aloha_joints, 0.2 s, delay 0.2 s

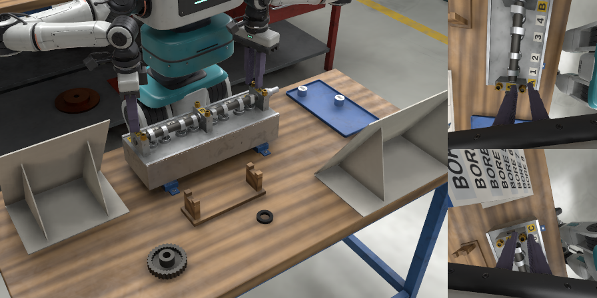R joints 45 92 -35 135 -82 96 164, 288 -356 165, 0 0 -100, -87 49 0, 23. L joints 89 18 -80 116 93 -99 -163, 328 21 166, 0 0 -100, -99 -15 0, 23. Torso joints 374. Base. Camera 1321 -900 995, -61 49 -62, 63 78 0
[1.549, 0.308, -1.395, 2.024, 1.624, -1.734, -2.843, 0.18, 0.786, 1.601, -0.608, 2.362, -1.426, 1.682, 2.866, 0.18, 0.374, 0.000, 0.000, 0.000]

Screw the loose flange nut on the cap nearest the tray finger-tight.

[1.570, 0.311, -1.414, 2.022, 1.638, -1.714, -2.153, 0.18, 0.782, 1.597, -0.601, 2.362, -1.427, 1.687, 2.177, 0.18, 0.374, 0.000, 0.000, 0.000]
